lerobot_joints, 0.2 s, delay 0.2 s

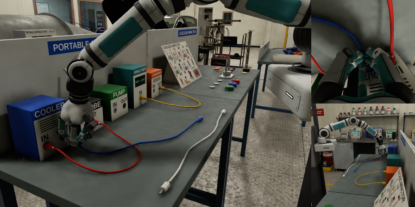R joints -11 63 65 -12 41 24, 781 102 45, 22 -9 -97, 97 -8 23, 5, tips 0 -12 145, 12 -6 145, 6 8 143, -8 5 143, -5 -4 140. Torso joints 800. Base. Camera 403 775 419, 16 -93 -32, -99 -17 0
{"j1.pos": -10.6, "j2.pos": 63.2, "j3.pos": 65.0, "j4.pos": -11.7, "j5.pos": 40.6, "j6.pos": 23.9, "grip.pos": 3, "thumb_x.pos": 0.0, "thumb_y.pos": -12.5, "thumb_z.pos": 144.5, "index_x.pos": 12.3, "index_y.pos": -5.9, "index_z.pos": 145.1, "middle_x.pos": 6.1, "middle_y.pos": 7.5, "middle_z.pos": 143.0, "ring_x.pos": -8.2, "ring_y.pos": 4.9, "ring_z.pos": 142.7, "little_x.pos": -4.9, "little_y.pos": -4.3, "little_z.pos": 140.3, "t1.pos": 800.0, "forward.pos": 0.0, "left.pos": 0.0, "turn_left.pos": 0.0}

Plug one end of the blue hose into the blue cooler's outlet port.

{"j1.pos": -10.6, "j2.pos": 63.1, "j3.pos": 65.1, "j4.pos": -11.8, "j5.pos": 40.7, "j6.pos": 23.9, "grip.pos": 6, "thumb_x.pos": 0.0, "thumb_y.pos": 2.7, "thumb_z.pos": 132.4, "index_x.pos": -12.7, "index_y.pos": 4.3, "index_z.pos": 124.1, "middle_x.pos": -6.9, "middle_y.pos": -10.3, "middle_z.pos": 125.1, "ring_x.pos": 6.8, "ring_y.pos": -9.9, "ring_z.pos": 125.9, "little_x.pos": 9.0, "little_y.pos": 3.9, "little_z.pos": 127.3, "t1.pos": 800.1, "forward.pos": -0.6, "left.pos": 0.1, "turn_left.pos": 0.0}
